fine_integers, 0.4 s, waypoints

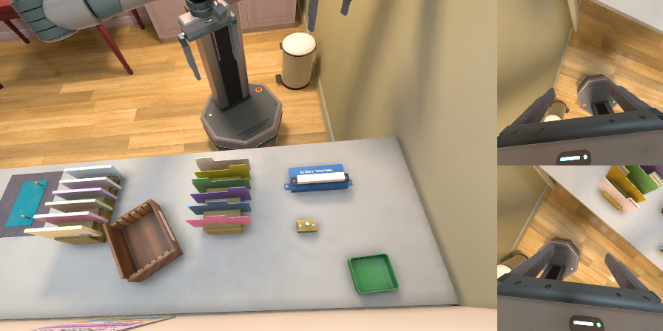R 466 -231 276, 0 0 -100, 0 -100 0, 128. L 489 179 269, 0 0 -100, 0 -100 0, 128. Base. Camera 1077 -422 789, -44 16 -88, 51 85 -10
46560,-23094,27629,31402,-5,3,12800,48910,17945,26930,31401,0,9,12800,0,0,0

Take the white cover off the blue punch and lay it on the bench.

46795,-23224,27497,31420,-2,-16,12800,49144,17809,26843,31420,2,-13,12800,4111,-4738,-1
